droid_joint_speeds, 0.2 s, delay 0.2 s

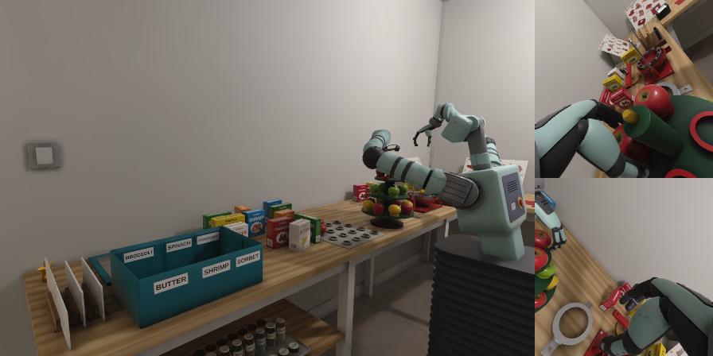R joints 127 94 -60 105 143 -124 87, 455 -300 413, 0 0 -100, 100 0 0, 51, tips 12 7 104, 18 71 105, 4 71 105. L joints 116 42 -66 84 121 -80 35, 545 -55 277, 0 0 -100, -51 86 0, 57, tips 13 -2 104, 18 -72 106, 3 -73 105. Torso joints 155. Base. Camera -306 1463 479, 75 -64 -15, -65 -76 1

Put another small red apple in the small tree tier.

[0.00, 0.00, 0.00, 0.00, 0.00, 0.00, 0.00, 0.36, 0.000, 0.000, 0.000, 0.000, 0.000, 0.000, 0.000, 0.000, 0.000, 0.13, 0.05, 0.05, -0.17, 0.21, -0.20, -0.03, 0.22, 0.000, 0.000, 0.000, 0.000, 0.000, 0.000, 0.000, 0.000, 0.000, 0.000, 0.000, 0.000, 0.00]
